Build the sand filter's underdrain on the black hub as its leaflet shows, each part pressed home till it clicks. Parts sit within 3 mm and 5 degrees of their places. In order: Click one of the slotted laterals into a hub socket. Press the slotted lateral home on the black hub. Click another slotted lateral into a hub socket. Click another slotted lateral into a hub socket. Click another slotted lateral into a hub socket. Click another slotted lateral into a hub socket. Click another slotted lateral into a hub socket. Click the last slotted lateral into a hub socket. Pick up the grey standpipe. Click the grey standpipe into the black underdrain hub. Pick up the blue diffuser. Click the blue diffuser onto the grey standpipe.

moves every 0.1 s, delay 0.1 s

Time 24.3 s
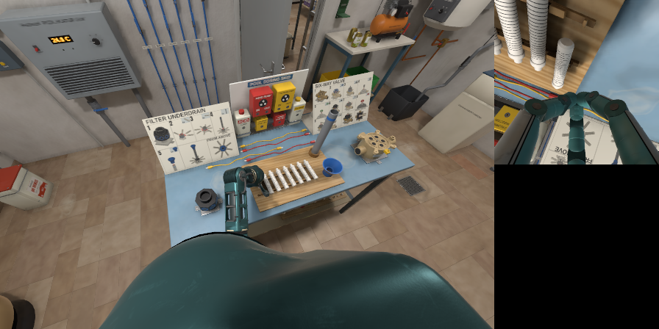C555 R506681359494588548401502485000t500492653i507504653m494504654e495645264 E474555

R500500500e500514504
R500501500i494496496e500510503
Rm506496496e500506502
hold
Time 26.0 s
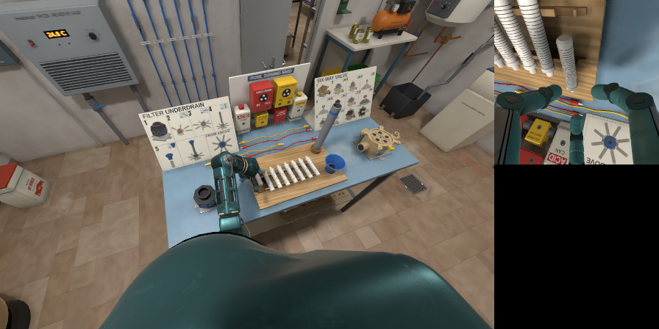C555 R507674363516587546403506522045t500469652i526515652m473516653e491641276 E474555

R499498501499518497500
R500498501499516496500
R500498501500514496500
R502502502500511497500
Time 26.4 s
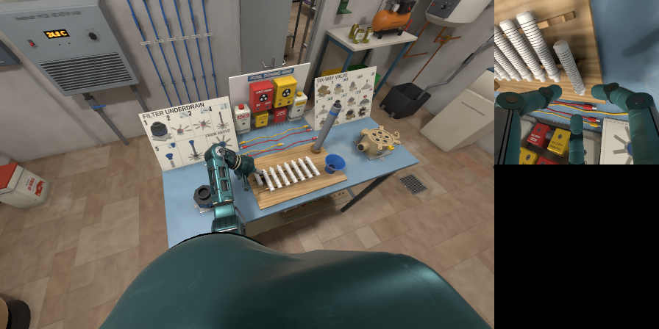C555 R507673363531587539411511545044t500469652i526515652m474515653e488637285 E474555

R503506504500507498500
R503506503
R502504502500501500500
hold
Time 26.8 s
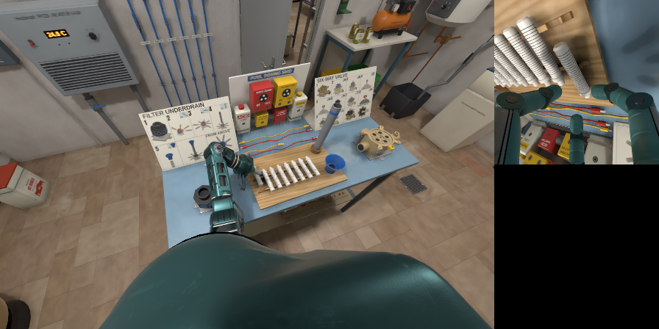C555 R508675365537586536416514553044t500469652i526515652m474515653e486634289 E474555

hold
hold
R504506499499503500500
R508512499498506501500
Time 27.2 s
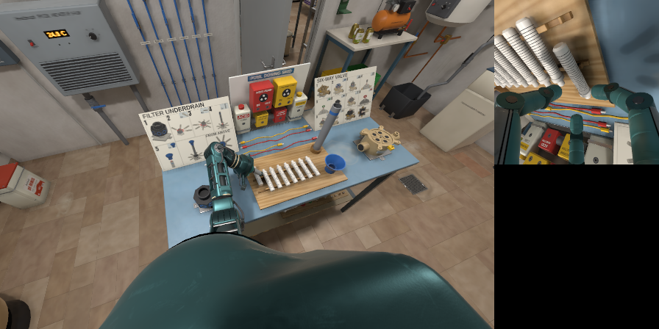C555 R508675365537586536416513553044t500469652i526515652m474515653e487634289 E474555

R510514499498508502500
R510514499498507502500
R508515501498504501500
R507514503
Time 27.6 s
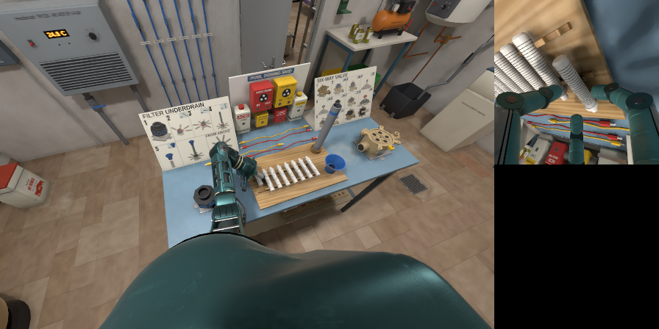C555 R512681364538588529422514561044t500469652i526515652m474515653e488632292 E474555

R505512504
R504510503t500502500i498499500m503498500
R503506502t500505500i496498500m505497500
R502503502i496498500
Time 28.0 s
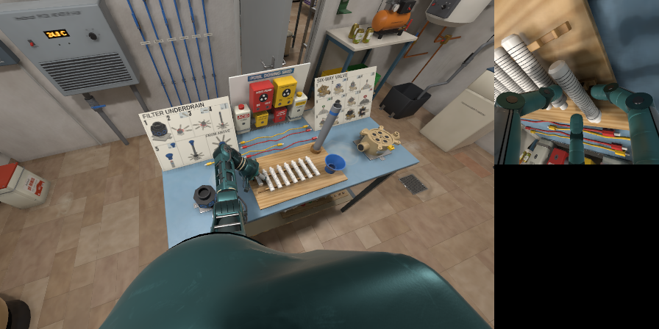C555 R515686365538588529422514561042t500470652i526515652m475514653e489630295 E474555

R501501501t500505500i496497500m505497500
R500501500t500505500i496497500m505497500
R500501500t500505500i496497500m505497500
R501501500t500505500i496497500m505497500
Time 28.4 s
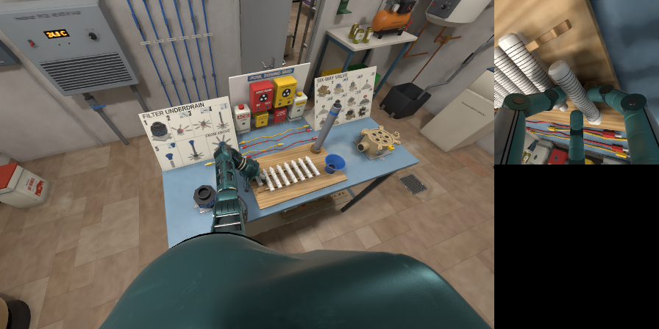C555 R515687366538588529422514561029t500477652i521512653m481511653e489630295 E474555

R502500501t500501499i498499499m502499499
Rt500513494i482490491m517490491
R502500501t500524486i468481477m530483477
R503500501t500523487i465480475m531482477
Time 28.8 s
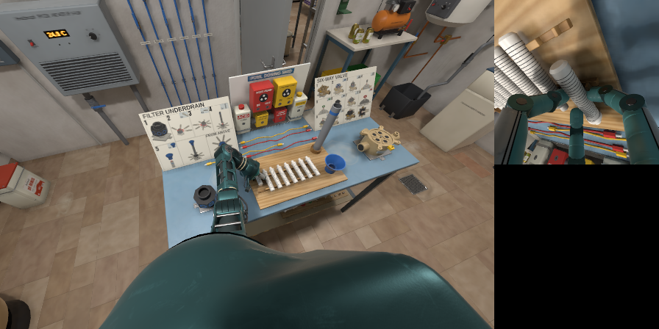C555 R516687366538588529422514561019t500485649i521512653m487508651e489630295 E474555

Rt500517490i463479472m528484478
R501502500500500500500t500515490i460477470m527484477
Rt500516489i457475466m529483473
R501502500
R501499500
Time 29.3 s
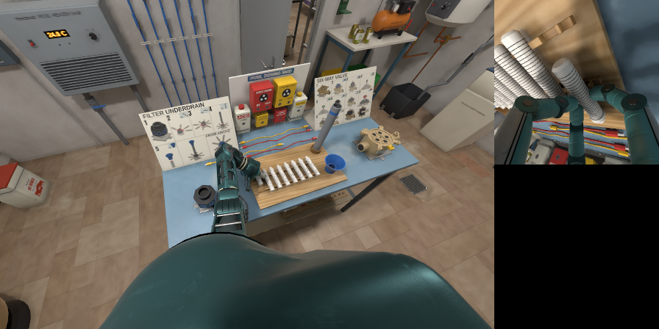C555 R516686367538588529422513562011t500493645i523513653m492504648e489630296 E474555

R500496500
R500490500m527484474
R500485500
R500483500
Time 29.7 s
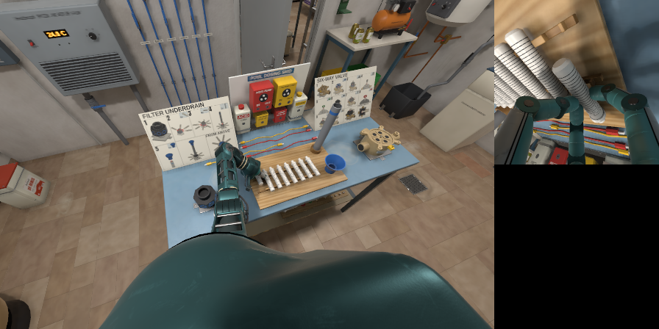C555 R516684366538588529422514561010t500494645i523513653m493504648e489630295 E474555

R500483500
R500489500
hold
hold
